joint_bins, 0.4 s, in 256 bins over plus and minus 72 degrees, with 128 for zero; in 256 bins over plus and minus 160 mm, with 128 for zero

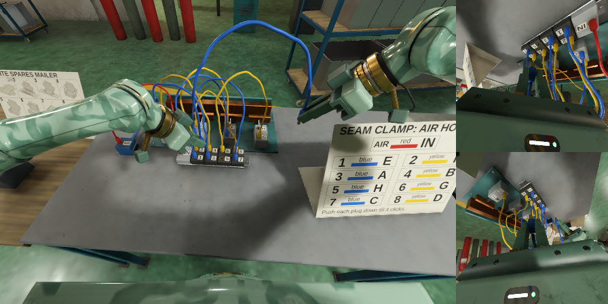R joints 87 63 -70 120 122 -81 13, 444 -181 308, 24 53 -81, -91 41 0, 14. L joints 73 46 -73 123 87 -77 42, 448 82 209, 34 -47 -81, 82 57 1, 14. Torso joints 391. Base. Head 0 52. Camera 123 0 572, 62 0 -78, 0 -100 0

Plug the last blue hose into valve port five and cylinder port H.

128 128 128 129 128 128 128 0 128 128 128 129 128 128 128 0 128 163 111 134 128 128
